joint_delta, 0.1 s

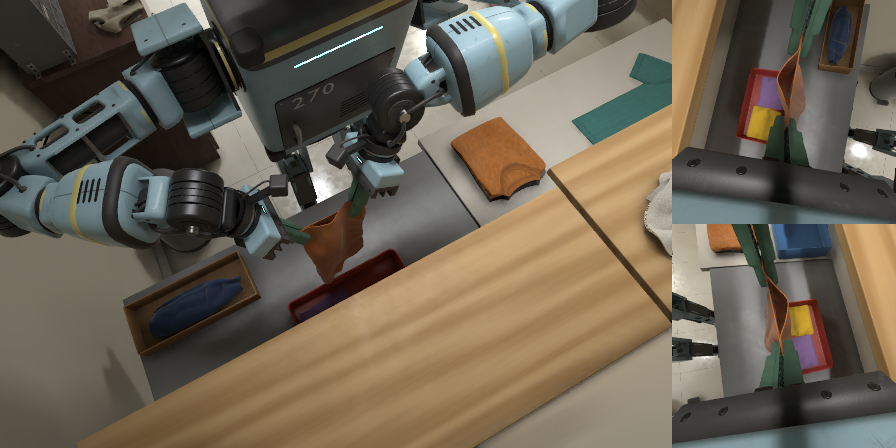R joints 123 75 -97 136 107 -61 -33, 346 -205 383, 21 52 -83, 97 -1 24, 3. L joints 129 12 -100 116 92 -51 14, 345 -100 382, 21 -45 -87, -97 1 -24, 3. Torso joints 500. Base. Camera 610 -234 1045, -35 13 -93, 47 88 -6

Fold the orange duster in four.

R493525499497491502467501 L508473486483480514516501 B500500500
